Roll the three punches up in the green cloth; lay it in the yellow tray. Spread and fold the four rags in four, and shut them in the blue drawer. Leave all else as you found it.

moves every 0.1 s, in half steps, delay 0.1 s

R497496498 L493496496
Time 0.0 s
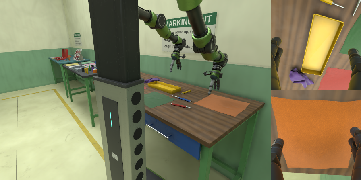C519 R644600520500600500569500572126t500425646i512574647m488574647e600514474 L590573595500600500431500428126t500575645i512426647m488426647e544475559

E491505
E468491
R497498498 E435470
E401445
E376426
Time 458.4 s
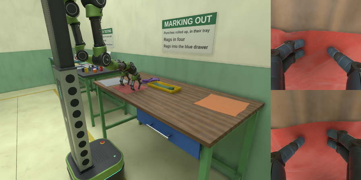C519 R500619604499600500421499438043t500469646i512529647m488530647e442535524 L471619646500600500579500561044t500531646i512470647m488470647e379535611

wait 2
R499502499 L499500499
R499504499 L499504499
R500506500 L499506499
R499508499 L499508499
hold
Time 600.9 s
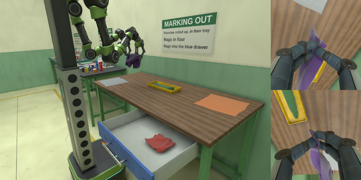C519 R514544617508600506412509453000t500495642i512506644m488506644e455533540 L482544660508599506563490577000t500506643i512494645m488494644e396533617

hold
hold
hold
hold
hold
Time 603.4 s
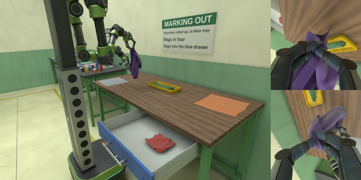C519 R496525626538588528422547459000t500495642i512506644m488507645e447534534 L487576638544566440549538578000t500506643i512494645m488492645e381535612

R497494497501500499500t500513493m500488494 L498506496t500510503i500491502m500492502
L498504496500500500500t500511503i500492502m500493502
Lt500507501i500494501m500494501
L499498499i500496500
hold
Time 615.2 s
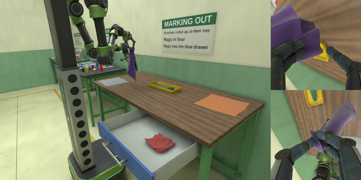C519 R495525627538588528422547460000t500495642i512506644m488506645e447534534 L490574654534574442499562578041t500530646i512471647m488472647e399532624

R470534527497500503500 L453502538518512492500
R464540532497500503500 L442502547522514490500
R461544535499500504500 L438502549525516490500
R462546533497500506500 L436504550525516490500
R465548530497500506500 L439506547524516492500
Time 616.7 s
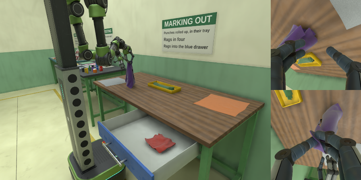C519 R490559627521595521415529455000t500495642i512506644m488506645e445535526 L468583668530586459524535591041t500530646i512471647m488472647e384535616

R529562453502498513500 L503514479517516502500
R529562453502500513500 L503514479517516502500
R529562453504502514500 L504516477517516502500
R530564454502506515500 L507516474517516502500
R529564453502510515500 L508516473516514503500
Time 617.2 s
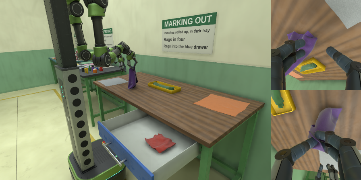C519 R496572618512597522413521456000t500495642i512506644m488506645e443535518 L469586664525591466533525591041t500530646i512471647m488472647e382535613

R530562454502512515500 L510518471516514503500
R529562453501514517500 L510518471516514503500
R530562454501514517500 L510520471516514503500
R530562454501514517500 L510518471516514503500
R530562454499514516500 L510518471514514505500
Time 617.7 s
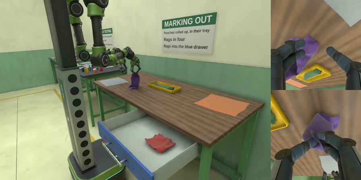C519 R502585609503597522407511464000t500495642i512506644m488506644e441535516 L471590659519595474542516589041t500530646i512471647m488472647e380535611

R531562453499514516500 L510518471514516505500
R530562452498516517500 L510518471514516505500
R533560451500516518500 L511520470514518505500
R533558451501518517500 L511520467514518505500
R534556450501518517500 L512520465514518505500
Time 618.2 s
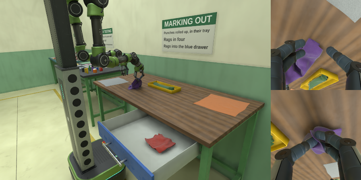C519 R509597600493597522403499474000t500495642i512506644m488506644e441535517 L473594654513597482551509585041t500530646i512471647m488472647e379535611

R533556449501518517500 L512520465514518505500
R533556449500518518500 L512520465514520505500
R531554450498518517500 L511518467513518506500
R528546460499516513500 L510514471512516505500
R520534469499512510500 L507512477507512504500
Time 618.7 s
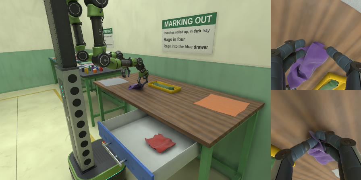C519 R515608591484596524402487486000t500495642i512506644m488506644e443535520 L476598648507599490561504579041t500530646i512471647m488472647e380535611

R512520481 L505508486504508501500
R505510488
hold
hold
hold
hold
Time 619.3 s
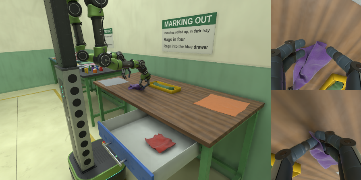C519 R517611589483596524402485489000t500495642i512506644m488506644e444535521 L477599646506599492564503577041t500530646i512471647m488472647e380535611

hold
R497498500
R497500500
hold
R497500500
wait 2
L499502489501500501500t500499500i500501500
L502506477503500503500m500501500
L503512460504500504500
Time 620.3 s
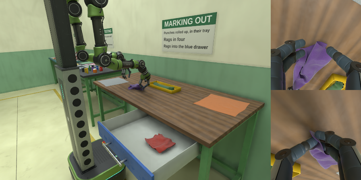C519 R517611589483596524402485489000t500495642i512506644m488506644e444535521 L477599645505600492564502577040t500529646i512472647m488472647e380535611

L508516446507500504500t500499500
L511520434507500504500i500501500m500501500
L512522430507500504500t500499500
L512524427506500505500t500499500i500502500m500501500
L509524430506500505500i500501500
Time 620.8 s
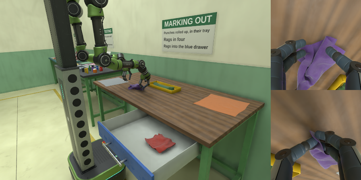C519 R517611589483596524402485489000t500495642i512506644m488506644e444535521 L479603633502600497564501577038t500528646i512473647m488473647e382535610

L508520440506500505500
L506514454
L504508471
hold
hold
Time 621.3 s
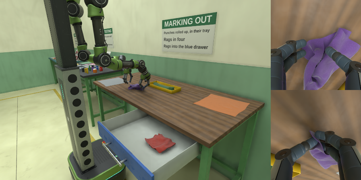C519 R517611589483596524402485489000t500495642i512506644m488506644e444535521 L481606624500600500564500577037t500528646i512473647m488473647e385535610

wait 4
L497500500
hold
hold
L493506493
L488512487499500504500
L483524477497500506500
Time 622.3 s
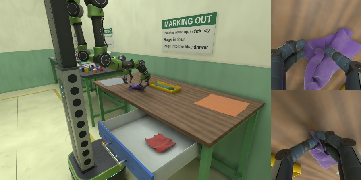C519 R517611589483596524402485489000t500495642i512506644m488506644e444535521 L480608624499600499564501577037t500528646i512473647m488473647e384535610

L480532469495500509500
L480538466493500507500
L481538467493500507500
L486534477
L491532486
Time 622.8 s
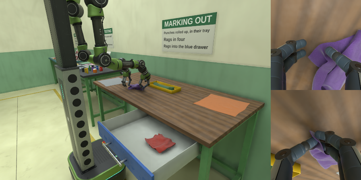C519 R517611589483596524402485489000t500495642i512506644m488506644e444535521 L477614618494600496564507577037t500528646i512473647m488473647e385535610

L494526495
L499520499
hold
hold
hold
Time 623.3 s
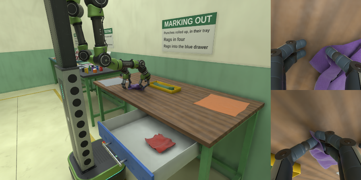C519 R517611589483596524402485489000t500495642i512506644m488506644e444535521 L476618617494600495564507577037t500527646i512473647m488473647e387535610

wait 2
L497500500
hold
L497502500
hold
L496504499
L491504498
L483502495
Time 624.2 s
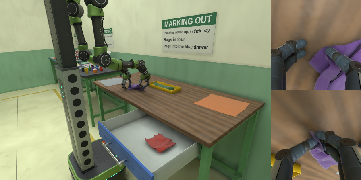C519 R517611589483596524402485489000t500495642i512506644m488506644e444535521 L476619617494600496564507577037t500527646i512473647m488473647e386535610

L476502494
L471500493
L470500492
L467500492
L468500490
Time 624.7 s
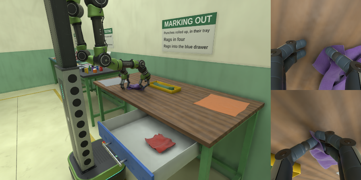C519 R517611589483596524402485489000t500495642i512506644m488506644e444535521 L472619616494600496564507577037t500528646i512473647m488473647e382535610

L468500490
L470500492
L470500492
L468500493
L471500493
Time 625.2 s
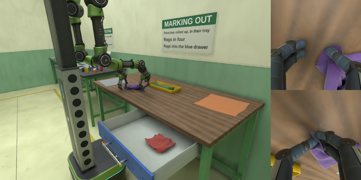C519 R517611589483596524402485489000t500495642i512506644m488506644e444535521 L466619614494600496564507577037t500528646i512473647m488473647e376535610

L476500494
L483500495t500499499
hold
hold
hold
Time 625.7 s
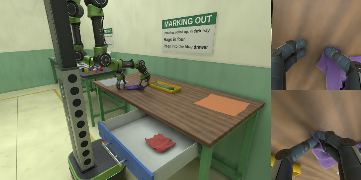C519 R517611589483596524402485489000t500495642i512506645m488506644e444535521 L463619613494600496564507577036t500527645i512473647m488473647e373535610

hold
Lt500500501
hold
L499496499t500501501i500499500
L497490500t500502500
L499478501t500504500i500498500m500498500
L500468503501500499500
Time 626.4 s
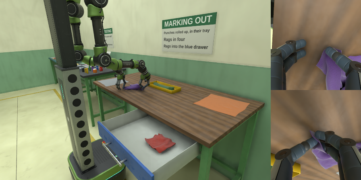C519 R517611589483596524402485489000t500495642i512506645m488506644e444535521 L463617613494600495564507577039t500529646i512473647m488473647e373535610

L506458508503500497500t500502500
L514454515507500493500
L517456520508500491500t500499500
L517462520507500490500
L512472516
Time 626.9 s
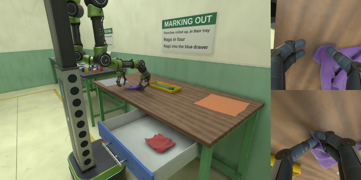C519 R517611589483596524402485489000t500495642i512506645m488506644e444535521 L465609616498600499564502577041t500530646i512472647m488471647e371535611

hold
L502492504501500499500
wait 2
L499500499
hold
L500504497
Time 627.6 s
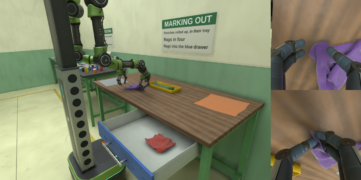C519 R517611589483596524402485489000t500495642i512506645m488506644e444535521 L467607618500600500564500577041t500530646i512472647m488471647e371535610

L504510493499500501500
L508520485496500504500
L512532481495500509500
L513538479493500510500
L510538482495500509500
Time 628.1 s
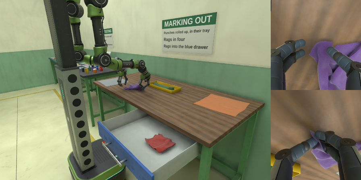C519 R517611589483596524402485489000t500495642i512506645m488506644e444535521 L468612615496600498564505577041t500530646i512472647m488471647e376535610

L506534487
L501530493
L500526497
L497520500
L499514499
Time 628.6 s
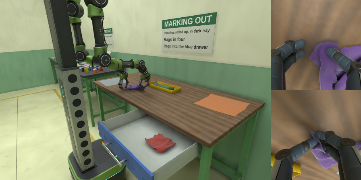C519 R517611589483596524402485489000t500495642i512506645m488506644e444535521 L469618614494600496564507577041t500530646i512472647m488471647e379535610

hold
Lt500501500
L497504500
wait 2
R495498503 L495504503
R491498508 L488502508t500502501
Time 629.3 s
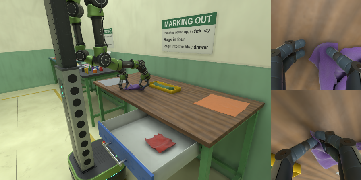C519 R517611589483596524402485489000t500495642i512506645m488506644e444535521 L469619614494600496564507577040t500529645i512472647m488471647e380535610

R482498514 L481502515
R478498518 L474502523t500503501
R473498521 L470504527
R472498523 L469504529
R472498523 L469504529499500501500t500502501
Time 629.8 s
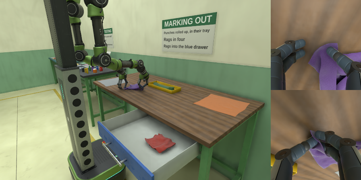C519 R513611592483596524402485489000t500495642i512506645m488506644e443535521 L466619618494600496564506577041t500530645i512472647m488471647e376535610

R473500524 L469504529
R473500524 L469504529
R473500524 L469504529t500502501
R476498521 L472504526
R480498517 L477504520
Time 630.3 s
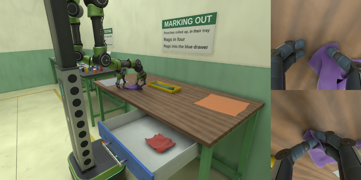C519 R508611597483596524402485489000t500495642i512506645m488506644e443535520 L461618623494600496564507577041t500530646i512472647m488471647e371535610

R486498509 L484506512
hold
hold
hold
hold
L493498502t500503501i500499500m500499500
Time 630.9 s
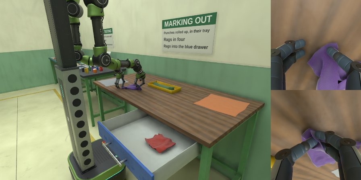C519 R507611598483596524402485489000t500495642i512506645m488506644e443535520 L460618624495600496564506577041t500530646i512472647m488471647e369535610

L493492502t500505500i500498500m500498499
L494480500
L500466500500500500500i500498500m500498500
L505456497504500496500t500499500
L511452497505500491500
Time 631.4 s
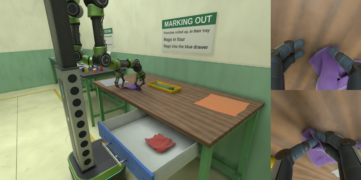C519 R507611598483596524402485489000t500495642i512506645m488506644e443535520 L459615625494600496564507577048t500534646i512470647m488469646e368535610

L512456495505500491500t500498500
L511464497505500491500
L505478497
L504488498
hold
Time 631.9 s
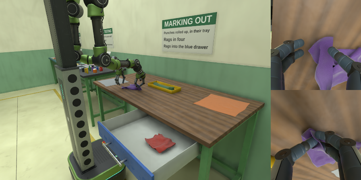C519 R507611598483596524402485489000t500495642i512506645m488506644e443535520 L461608624499600499564501577047t500533646i512469647m488469647e366534610

hold
hold
hold
R499498499501500501500 L500500500500492500500
L503500500500484500500
R500498497504500504500 L506502500500472500500
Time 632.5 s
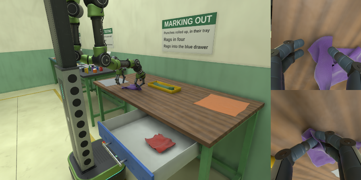C519 R507611598482595524402485489000t500495642i512506645m488506644e443535520 L462608624499600499562501579047t500533646i512469647m488469647e367534610

R500498497506500503500 L506502500500462500500
R501498496507500504500 L508504500500456500500
R501498496507500504500 L510502498500454500500
R501496496506500505500 L510504501500454500500
R501496496506500505500 L510502501500454500500
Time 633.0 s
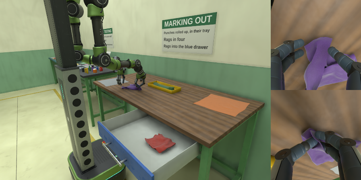C519 R507611598479594528402482488000t500495642i512506645m488506644e443535520 L464609624500600499537501593047t500533646i512469647m488469647e373535610

R500496497507500504500 L510504501500452500500
R500498497507500504500 L510502501500452500500
R501498496507500504500 L510504501500452500500
R501498496506500505500 L510502501500452500500t500499500m500501500
R501498496506500505500 L508504500500452500500
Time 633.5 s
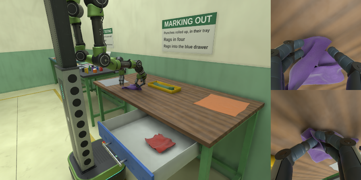C519 R507611597476592532403480487000t500495642i512506645m488506644e442535520 L466610625500600499505501600046t500533646i512469647m488469647e381535610

R501498496506500505500 L510502501500454500500
R500496497507500504500 L510502501500454500500
R500496497507500504500 L510502501500454500500
R500496497507500504500 L510502501500452500500
R501498496507500504500 L510502501500452500500
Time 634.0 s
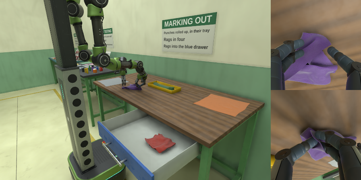C519 R508610597473589536404477486000t500495642i512506645m488506644e442535520 L468610625501600499473501596045t500532646i512469647m488469647e389535610

R501498496506500505500 L510504501497452500500
R500498497506500505500 L510502501497452500500i500501500
R501498496506500505500 L508504500497454500500
R500498497507500504500 L510502501500454500500
R500498497507500504500 L507506501500458500500
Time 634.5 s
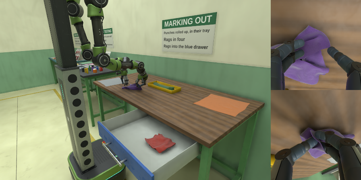C519 R508610596470587540405474485000t500495642i512506645m488506644e442535520 L471611625502600498444503583045t500532646i512470647m488470647e396533610

R498498496 L507510501500466500500
L503516500500478500500
R499498499501500501500 L501520499
L497526500
L497526500
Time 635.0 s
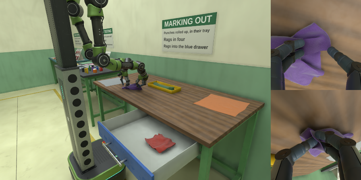C519 R508610596469585542405473484000t500495642i512506645m488506644e442535520 L472615625502600498431502573045t500532646i512470647m488470647e400532611

L499524499
L499518499
hold
L497506500
hold
